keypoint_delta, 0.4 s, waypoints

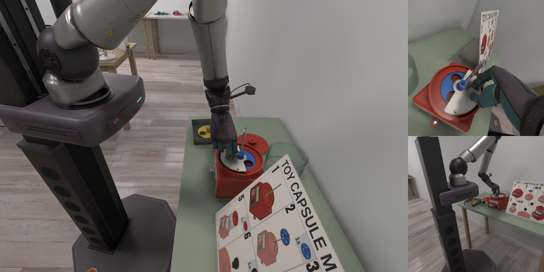R 94 430 464, 13 99 -3, 9 -4 -100, 6, tips 15 35 124, 23 56 125, 8 55 125, -10 43 56, -22 42 51. Base. Camera 1293, 2 61 79, 100 -3 0

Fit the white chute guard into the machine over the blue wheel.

R500492500500500494499500505t499520493i499492497m498489494r500499500l501499500
